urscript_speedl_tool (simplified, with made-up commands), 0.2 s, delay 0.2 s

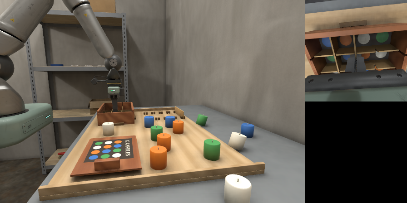R -175 172 735, 0 100 0, -16 0 99, 2. Base. Camera 1013, 0 16 99, 100 1 0

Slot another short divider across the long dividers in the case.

speedl(in_tool([0.000, 0.000, 0.000, 0.00, 0.00, 0.00]), a=5)
rq_move(208)
set_base([0.000, 0.000, 0.00])
